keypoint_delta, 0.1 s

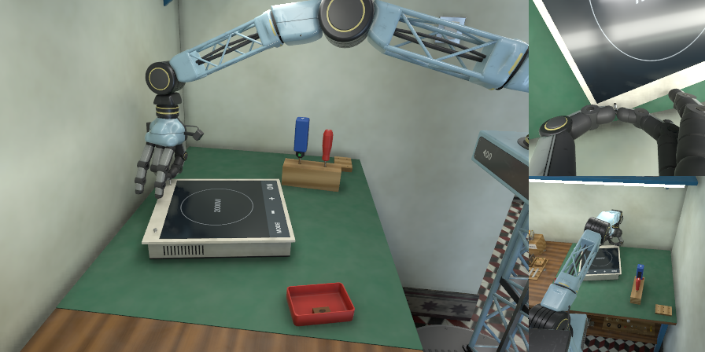R -251 462 939, -2 100 -8, -34 -8 -94, 1, tips 0 -15 158, 30 94 176, 0 10 160, -30 94 176. Base. Camera 557, 2 43 90, 100 -4 0

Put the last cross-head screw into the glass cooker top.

R500503500498500496501501504t500504498i500500500m500494497r500500500 B500500500
